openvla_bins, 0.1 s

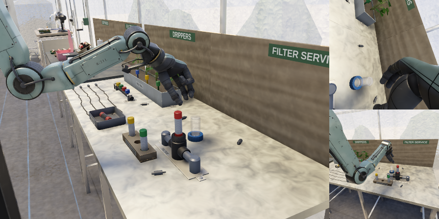R 65 -42 1009, 46 88 8, 47 -32 82, 52, tips 19 21 148, 31 91 150, 8 92 150, -14 49 79. Base. Camera 500, -5 -94 -35

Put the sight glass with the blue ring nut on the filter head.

133 133 143 127 123 123 115 128 128 128 128 128 128 128 128 128 128 128 128 128 128 128
